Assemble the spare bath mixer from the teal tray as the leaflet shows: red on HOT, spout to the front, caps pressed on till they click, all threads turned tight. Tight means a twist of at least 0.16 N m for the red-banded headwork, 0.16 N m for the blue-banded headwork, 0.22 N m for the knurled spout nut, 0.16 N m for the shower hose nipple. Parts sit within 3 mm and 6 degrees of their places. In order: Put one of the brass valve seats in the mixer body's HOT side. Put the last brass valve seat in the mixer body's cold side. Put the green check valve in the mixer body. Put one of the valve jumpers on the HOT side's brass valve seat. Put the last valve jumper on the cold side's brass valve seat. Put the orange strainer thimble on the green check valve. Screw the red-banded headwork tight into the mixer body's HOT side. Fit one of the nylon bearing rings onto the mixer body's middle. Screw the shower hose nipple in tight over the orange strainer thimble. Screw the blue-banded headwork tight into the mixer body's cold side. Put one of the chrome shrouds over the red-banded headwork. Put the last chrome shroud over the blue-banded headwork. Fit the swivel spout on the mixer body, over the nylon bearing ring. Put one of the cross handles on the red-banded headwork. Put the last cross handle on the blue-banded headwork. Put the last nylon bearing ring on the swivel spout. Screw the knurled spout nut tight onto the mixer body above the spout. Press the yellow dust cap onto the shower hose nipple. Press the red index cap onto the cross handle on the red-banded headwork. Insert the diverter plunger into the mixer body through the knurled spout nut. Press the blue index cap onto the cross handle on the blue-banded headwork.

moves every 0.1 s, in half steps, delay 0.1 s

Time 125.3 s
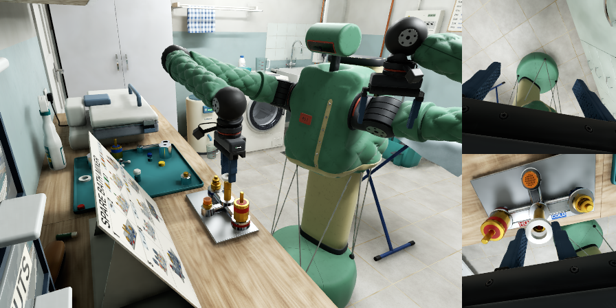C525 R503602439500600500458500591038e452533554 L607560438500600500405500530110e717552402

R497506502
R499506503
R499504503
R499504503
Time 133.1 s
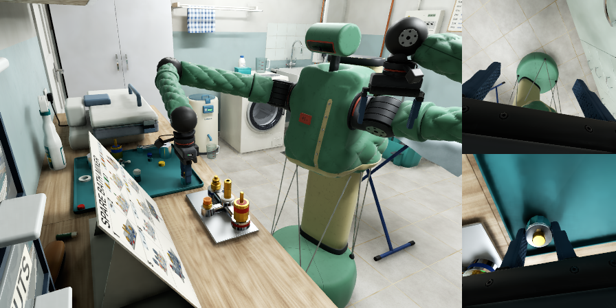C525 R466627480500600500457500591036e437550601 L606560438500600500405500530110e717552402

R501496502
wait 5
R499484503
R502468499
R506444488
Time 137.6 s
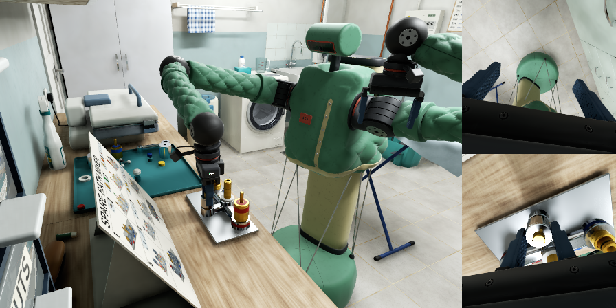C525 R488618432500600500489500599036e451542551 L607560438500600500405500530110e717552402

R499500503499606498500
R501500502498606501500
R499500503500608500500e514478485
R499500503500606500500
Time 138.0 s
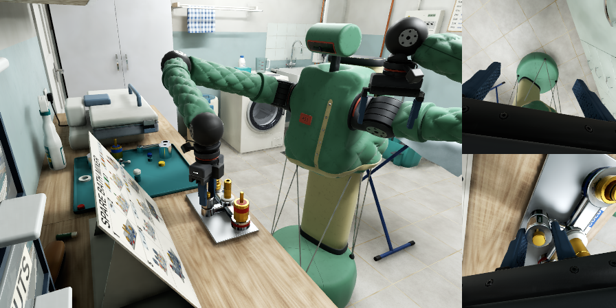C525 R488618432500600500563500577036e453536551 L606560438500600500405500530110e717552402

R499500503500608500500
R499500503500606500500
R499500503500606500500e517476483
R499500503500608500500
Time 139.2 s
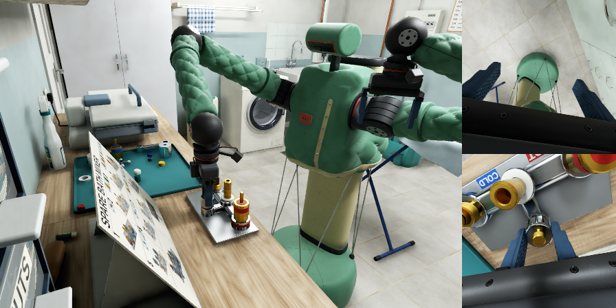C525 R488618432500600499503499400036e466513547 L607560438500600500405500530110e717552402

R499500503500606500500
R499500503500604500500
R499500503500586500500
R499500503501562502500
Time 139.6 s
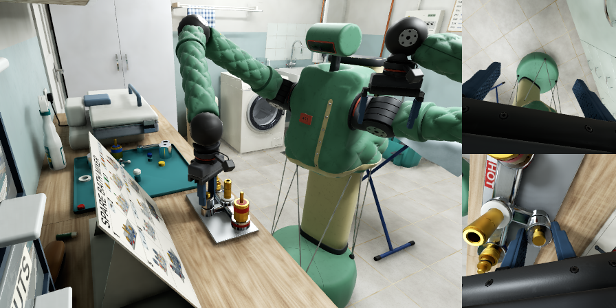C525 R488618432500600499440500420036e471507545 L607560438500600500405500530110e717552402

R499500503501532502500
hold
R499500503500500500500
hold
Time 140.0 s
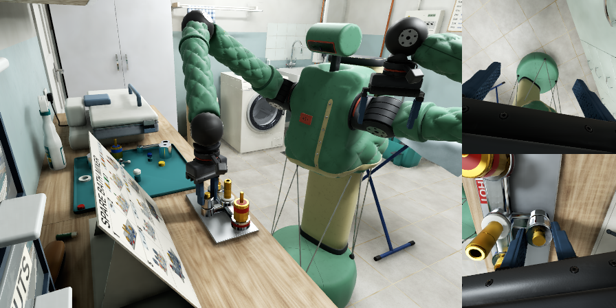C525 R488618432500600500425500434036e475503544 L606560438500600500405500530110e716552402

R499500503500498500510
R499500503500498500509
hold
hold
R502494503500496500500
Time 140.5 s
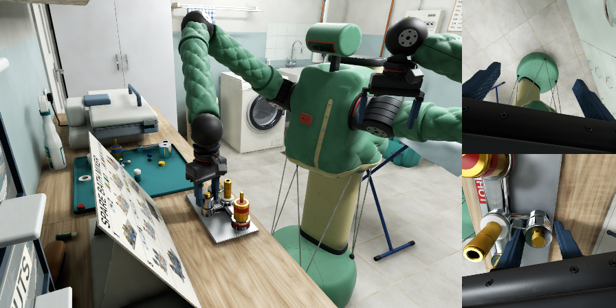C525 R488619432500600500425500434045e475503544 L606560437500600500405500530110e717552402

R502494503500478500500
R499496503500454500500
R499498503500428500500e473540497
R499498503500404500500
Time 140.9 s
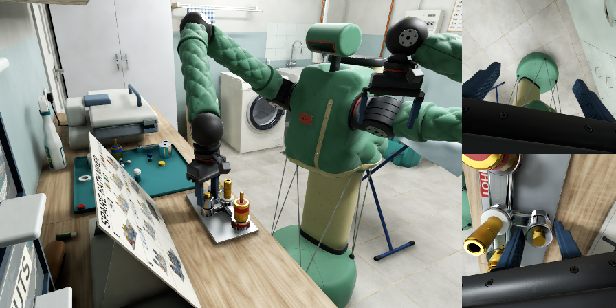C525 R488618432500600500444500417045e471507545 L607560438500600500405500530110e717552402

R499498503500398500500
R499498503500394500500
R502498503500394500500e472550498
R502498503500396500500
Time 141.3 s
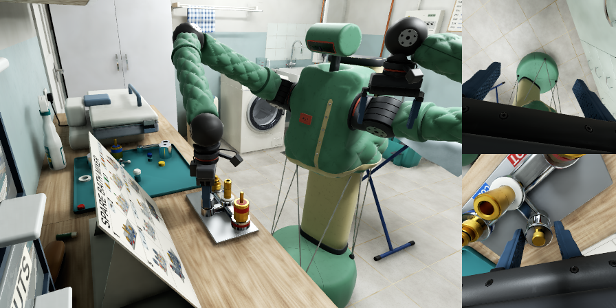C525 R488618432500600500518500402045e463516548 L606560438500600500405500530110e717552402

R501496502500394500500
R499496503499394498500e477548499
R499498503499396498500
R499496503500396500500
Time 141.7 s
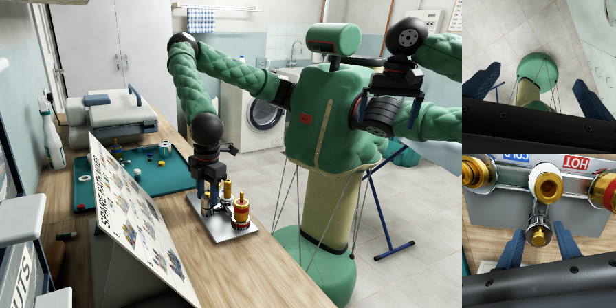C525 R488618432500600500583500445045e458525550 L607560438500600500405500530110e717552402

R499498503500396500500
R501496502500394500500e489538491
R502498503500394500500
R501496502498394501500
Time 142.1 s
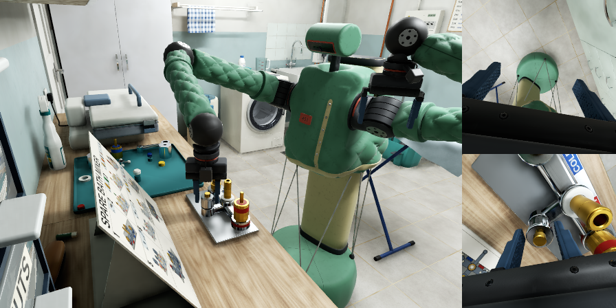C525 R488618432500600500598500521045e455532551 L606560438500600500405500530110e717552402

R501498504500394500500e488540494
R499496503500394500500
R499498503500396500500e493534490
R499498503500394500500
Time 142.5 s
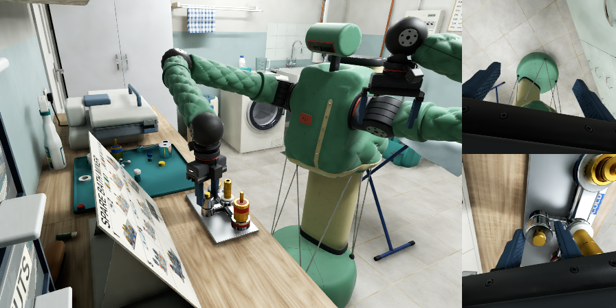C525 R488618432500600500554500584045e452538551 L606560438500600500405500530110e717552402

R502496503500392500500
R501498504500396500500e496530491
R499496503500394500500
R501496502500394500500
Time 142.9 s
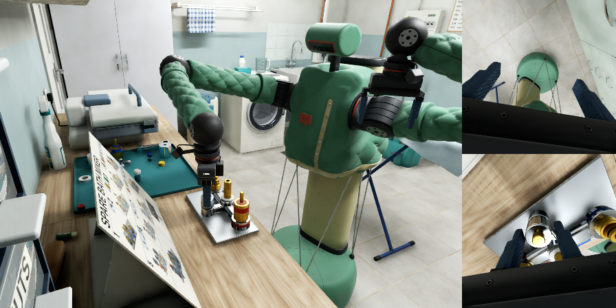C525 R488618432500600500476500597045e450544552 L607560438500600500405500530110e717552402

R499498503500394500500e496532491
R499498503500392500500
R499496503500394500500e499524488
R499496503500398500500
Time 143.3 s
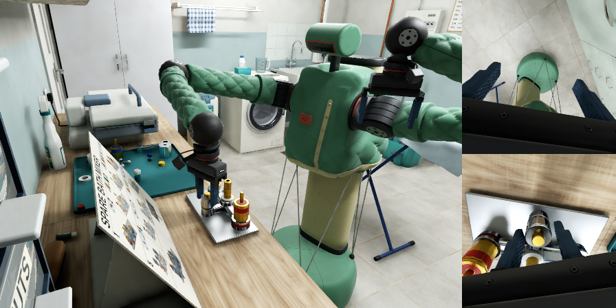C525 R488618432500600500414500551045e449548552 L607560438500600500405500530110e717552402

R501496502500416500500
R502498503500438500500
R501496504500466500500
hold
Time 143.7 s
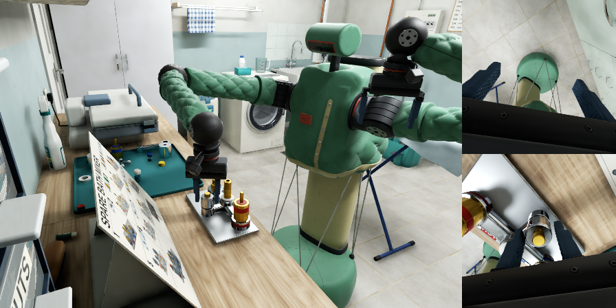C525 R488618432500600500400500501045e448551552 L607560438500600500405500530110e717552402

R501496502
R501498502500502500460
R499498503500500500460
R499496503500500500460
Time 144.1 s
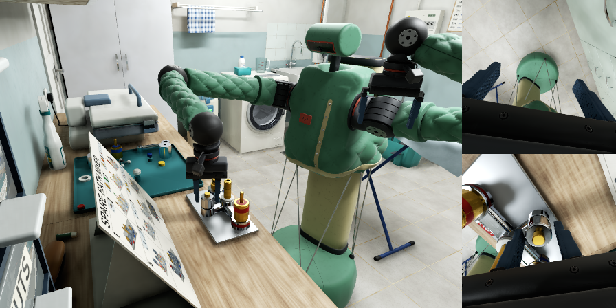C525 R488618432500600500400500496045e448552552 L607560438500600500405500530110e717552402

R499496503498500501461
R499496503
hold
R499496503501504502500
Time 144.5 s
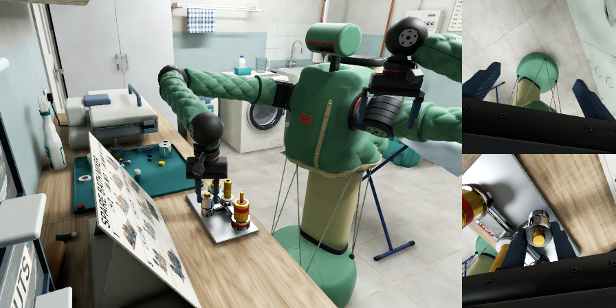C525 R488618432500600500400500496036e448552552 L607560438500600500405500530110e717552402

R499496503500522500500e506496488
R499496503500546500500
R499496503500574500500
R499496503500596500500
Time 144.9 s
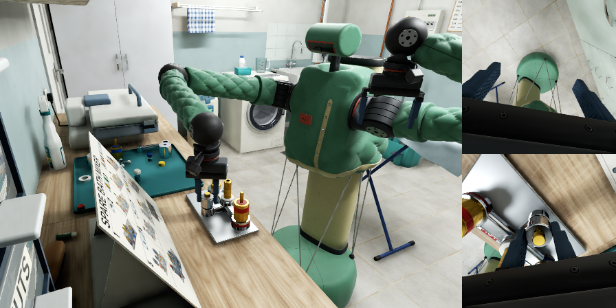C525 R488618432500600500402500520036e449549552 L607560438500600500405500530110e717552402

R499496503500606500500e510484486
R499496503500604500500
R499496503500606500500
R499496503500606500500e511482488
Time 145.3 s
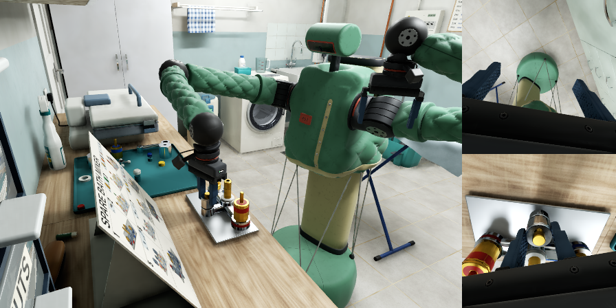C525 R488618432500600500445500583036e450545552 L607560438500600500405500530110e717552402

R499496503500606500500
R499496503500608500500
R499496503500604500500
R499496503500606500500e513480486
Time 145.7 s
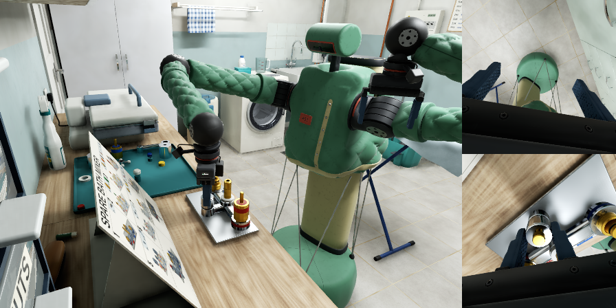C525 R488618432500600500521500598036e451540552 L607560438500600500405500530110e717552402

R499496503500608500500
R499496503500608500500
R499496503500604500500e516478484
R499496503500606500500
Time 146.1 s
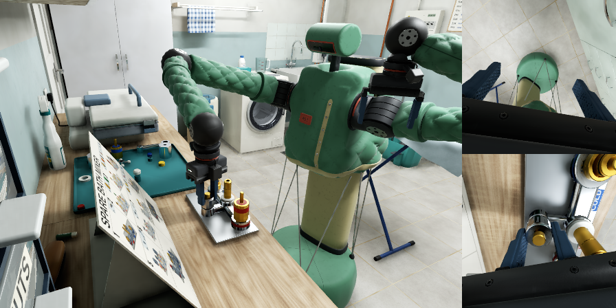C525 R488618432500600500585500552036e454534551 L607560438500600500405500530110e717552402

R499496503500604500500
R499496503500606500500e519474482
R499496503500604500500
R499496503500604500500
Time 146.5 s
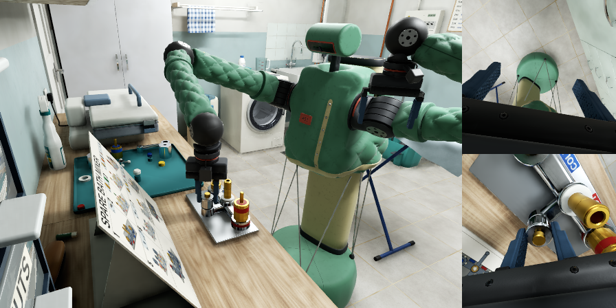C525 R488618432500600500597500476036e457527550 L607560438500600500405500530110e717552402

R499496503500608500500e524472481
R499496503500606500500
R499496503500604500500
R499496503500606500500e528470478
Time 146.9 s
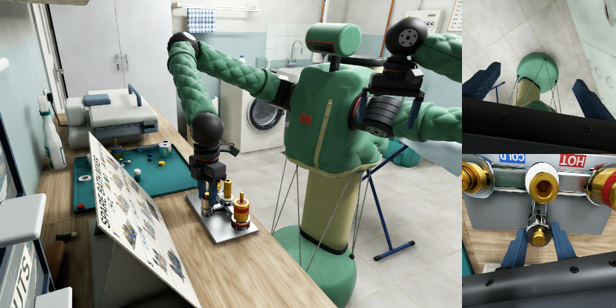C525 R488618432500600500551500414036e462519549 L607560438500600500405500530110e717552402

R499496503500608500500
R499496503500606500500
R499496503500604500500e536466475
R499496503500602500500
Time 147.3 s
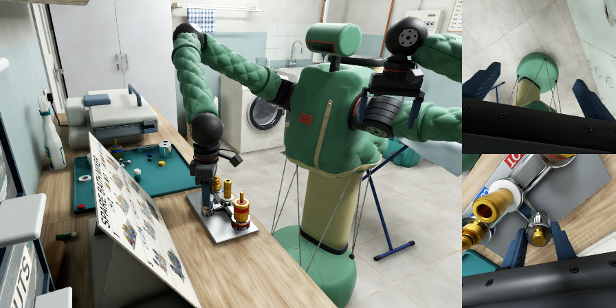C525 R488618432500600500472500404036e469510546 L607560438500600500405500530110e717552402

R499496503500582500500
R499496503500562500500
R499496503501532502500
R499496503501510502500
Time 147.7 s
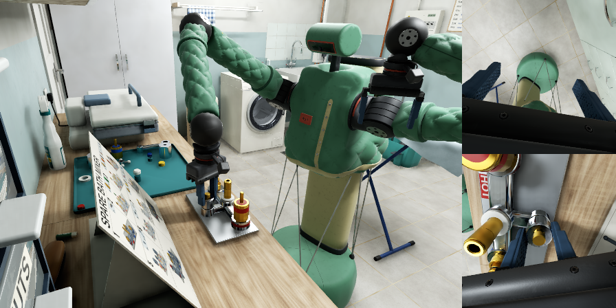C525 R488618432500600500426500433036e474504544 L607560437500600500405500530110e716552402

hold
hold
R499496503500500500510
R499496503500500500509
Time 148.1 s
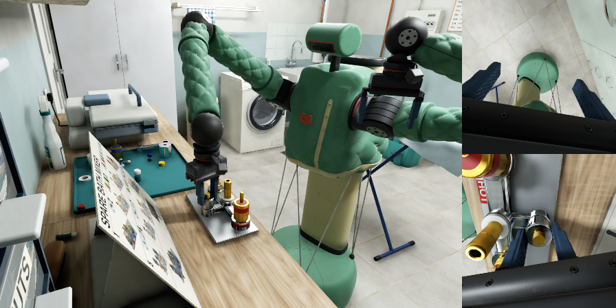C525 R488618432500600500425500434042e474504544 L607560438500600500405500530110e717552402

hold
hold
R499498503500488500500
R499498503500466500500
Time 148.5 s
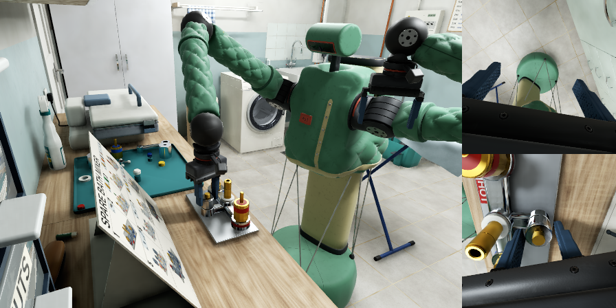C525 R488618432500600500428500431045e474504544 L607560438500600500405500530110e717552402

R499498503500440500500
R502496503500414500500
R501498504500400500500
R499498503499396498500
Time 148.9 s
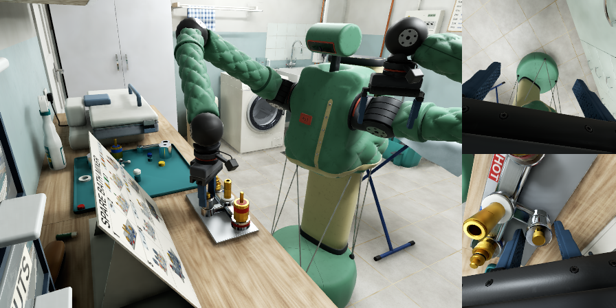C525 R488618432500600500479500402045e467512547 L606560438500600500405500530110e717552402

R501498502499396498500e472550498
R501498502500396500500
R502496503498392501500
R501498504498392501500
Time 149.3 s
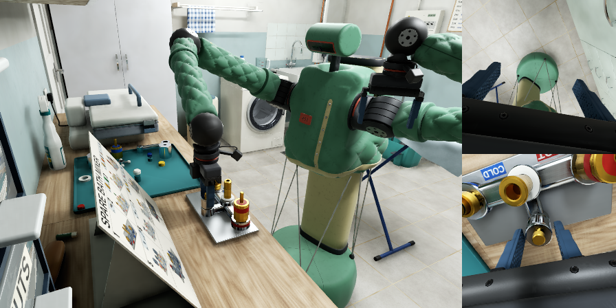C525 R488618432500600500554500416045e461520549 L607560437500600500405500530110e717552402

R499498503500394500500e481546494
R499498503500394500500
R499498503500396500500
R501496504500396500500e485542493
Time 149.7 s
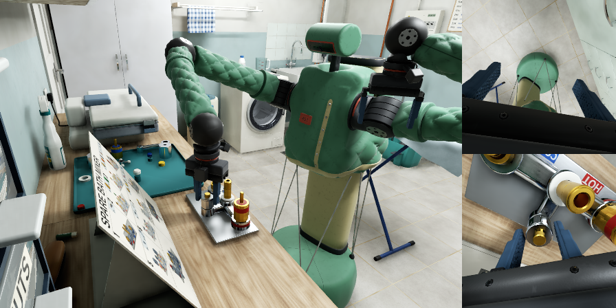C525 R488618432500600500598500480045e456529550 L606560438500600500405500530110e717552402

R502496503500394500500
R501496502500394500500
R501500502500396500500e492536491
R499498503500396500500
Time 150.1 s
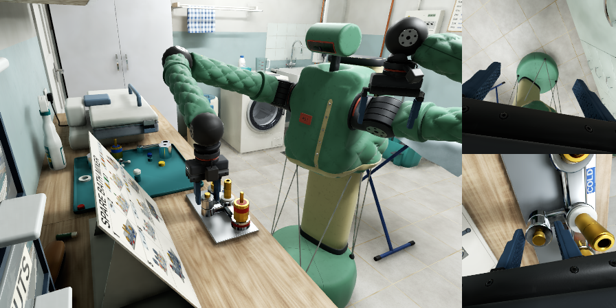C525 R488618432500600500582500557045e453535551 L607560438500600500405500530110e717552402

R499498503500394500500
R499496503500394500500e493536490
R501496502500394500500
R502498503500394500500
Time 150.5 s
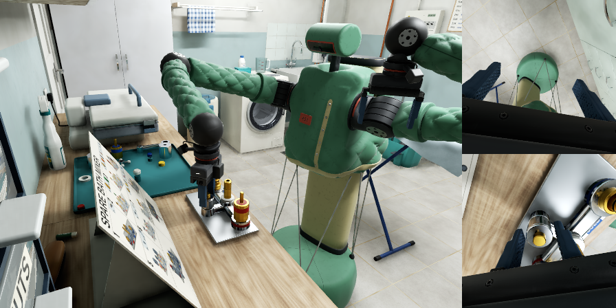C525 R488618432500600500517500599045e451541552 L606560438500600500405500530110e717552402

R501498504500394500500e496530491
R499498503500394500500
R499496503500394500500
R499498503500392500500e498528490
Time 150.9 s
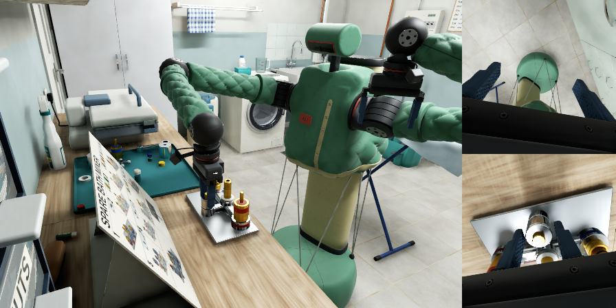C525 R488618432500600500441500581045e449547552 L607560438500600500405500530110e717552402

R499498503500394500500
R501496502500396500500
R501498504500406500500e501520487
R499498503500428500500
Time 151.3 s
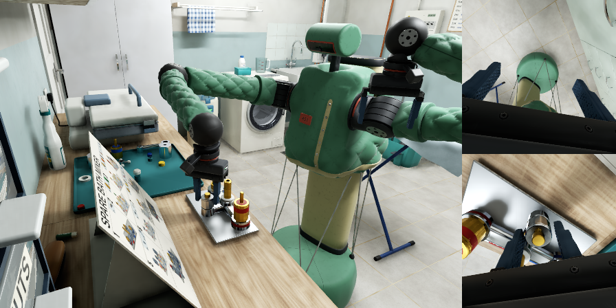C525 R488618432500600500401500516045e448550552 L606560438500600500405500530110e717552402

R501496502500456500500
R502498503500480500500
hold
R499496503
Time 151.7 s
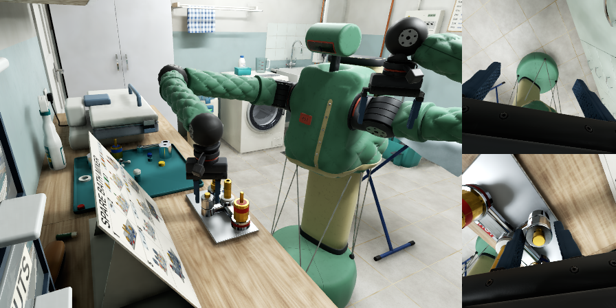C525 R488618432500600500400500496045e448551552 L607560438500600500405500530110e717552402

R499496503500500500460
R499496503500500500460
R499496503500500500460
hold
R499498503498502501490
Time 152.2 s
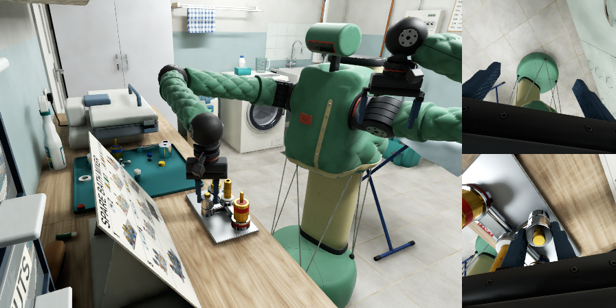C525 R488618432500600500400500496036e448551552 L607560438500600500405500530110e717552402

R499498503498502501490
R499498503500504500490
R499498503500522500500
R499498503500546500500
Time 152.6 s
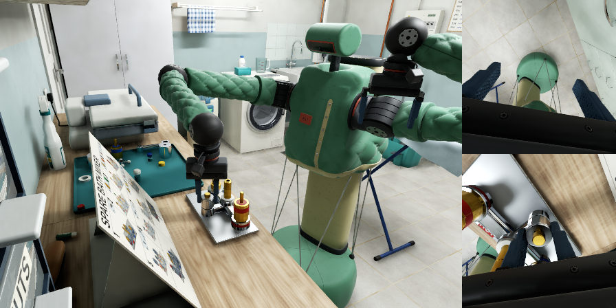C525 R488618432500600500400500499036e448551552 L607560438500600500405500530110e717552402

R499498503500574500500
R499498503500594500500e508490487
R499498503500602500500
R499498503500606500500
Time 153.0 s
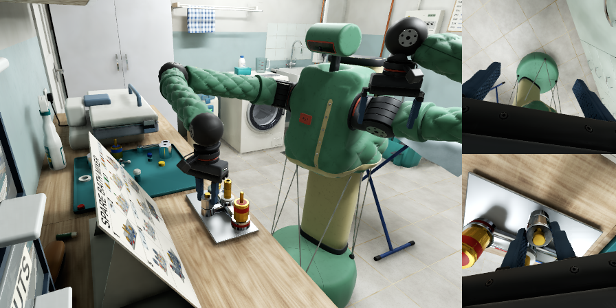C525 R488618432500600500423500563036e449548552 L607560438500600500405500530110e717552402

R499498503500606500500e509484489
R499498503500606500500
R499498503500608500500
R499498503500606500500e511484488
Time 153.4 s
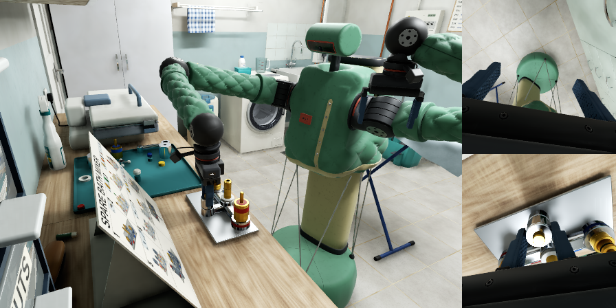C525 R488618432500600500492500600036e450543552 L607560438500600500405500530110e717552402

R499498503500604500500
R499498503500606500500
R499498503500604500500e513480486
R499498503500608500500
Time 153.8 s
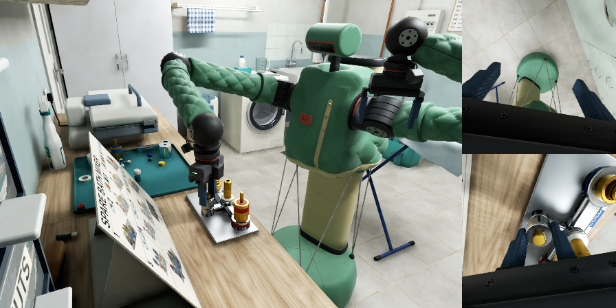C525 R488618432500600500565500576036e452538551 L607560438500600500405500530110e717552402

R499498503500608500500
R499498503500604500500e516478484
R499498503500606500500
R499498503500606500500
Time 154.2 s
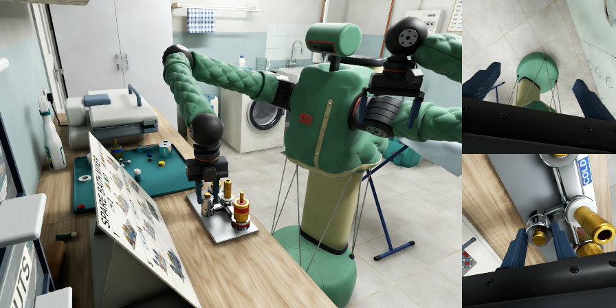C525 R488618432500600500600500506036e455531551 L607560438500600500405500530110e717552402

R499498503500608500500e519476485
R499498503500606500500
R499498503500606500500
R499498503500604500500e524472481
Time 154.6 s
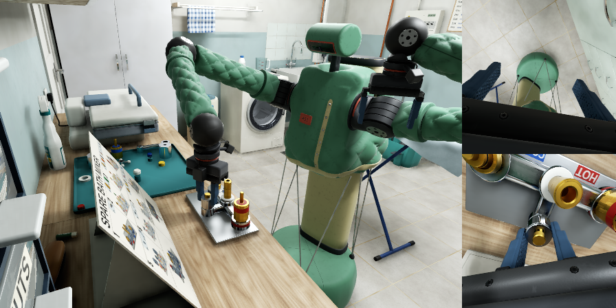C525 R488618432500600500573500432036e459524549 L607560438500600500405500530110e717552402

R499498503500606500500
R499498503500604500500
R499498503500604500500
R499498503500608500500e533464477
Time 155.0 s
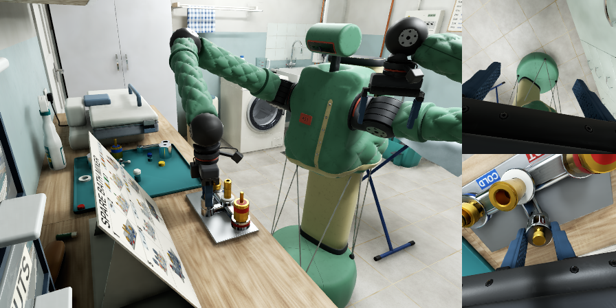C525 R488618432500600500503500400036e464516548 L607560438500600500405500530110e717552402

R499498503500608500500
R499498503501602502500
R499498503501584502500
R499498503500560500500
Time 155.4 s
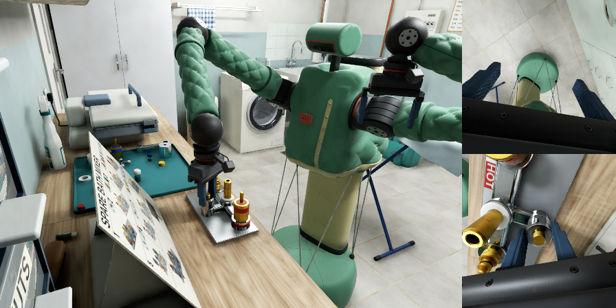C525 R488618432500600500435500424036e471507545 L607560438500600500405500530110e717552402

R499498503500532500500
R499498503500510500500
hold
hold
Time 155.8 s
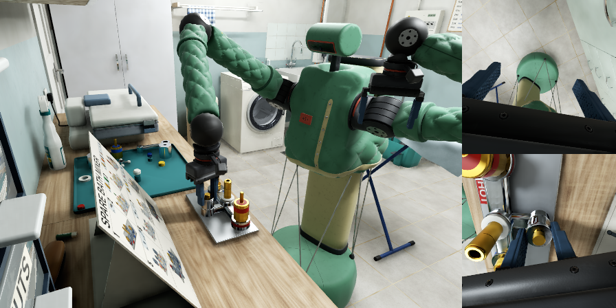C525 R488618432500600500425500434036e473505545 L607560438500600500405500530110e717552402

R499498503500500500510
hold
hold
hold
R501496502500486500500
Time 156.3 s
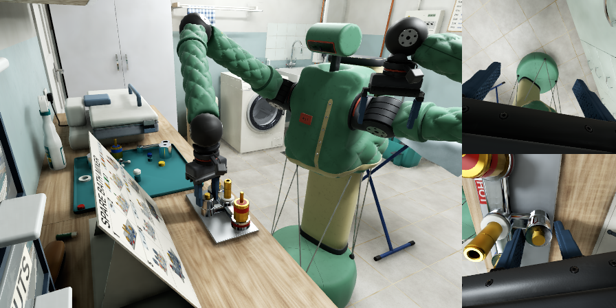C525 R488619432500600500425500434046e473505545 L606560437500600500405500530110e717552402

R502496503500466500500
R501496504500440500500
R499498503500414500500
R498496501498398501500
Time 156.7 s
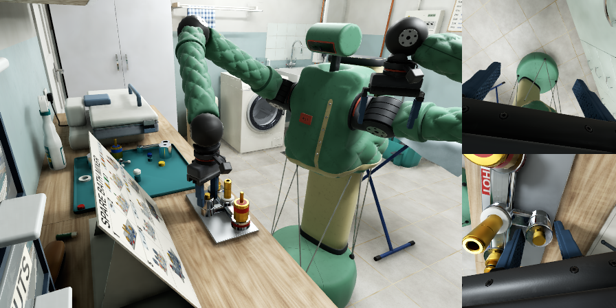C525 R488618432500600500450500413046e468511546 L607560438500600500405500530110e717552402

R499498503498394501500e470550499
R501496504500394500500
R502498503500394500500
R499498503500394500500
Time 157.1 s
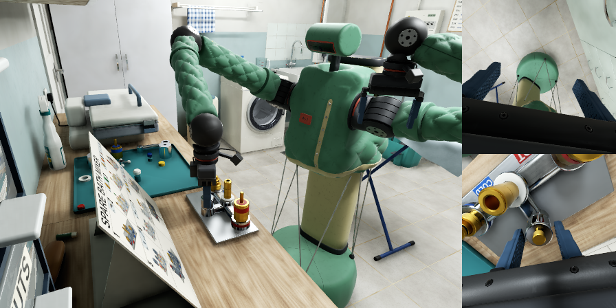C525 R488618432500600500518500402046e463517548 L606560438500600500405500530110e717552402

R499498503500396500500e483544493
R501498502500396500500
R502496503500394500500
R501498504500396500500
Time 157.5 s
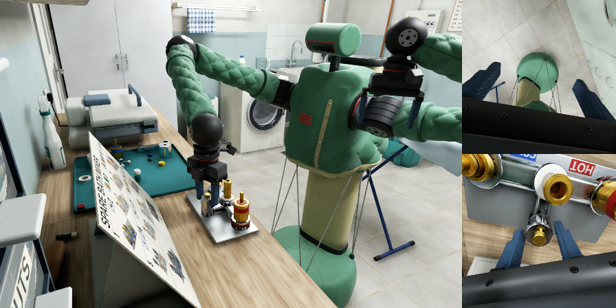C525 R488618432500600500589500453046e457528550 L607560438500600500405500530110e717552402

R499498503500396500500e487540495
R499498503500396500500
R501496502499394498500e490538492
R499498503500396500500
